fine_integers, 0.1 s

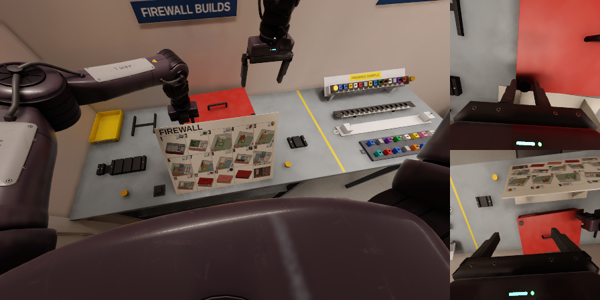R 536 -202 339, 0 0 -100, 0 100 0, 110. L 572 77 113, 0 0 -100, 6 -100 0, 34. Base. Camera 123 -12 666, 48 -8 -87, -17 -99 0
53566,-20185,33937,6,-31393,-6,11000,57228,7734,11289,-31374,-1004,58,3441,0,0,0

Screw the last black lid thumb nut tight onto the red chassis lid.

53584,-20184,34030,6,-31398,1,11000,57210,7668,11349,-30402,-7863,9,3441,4,2,-3
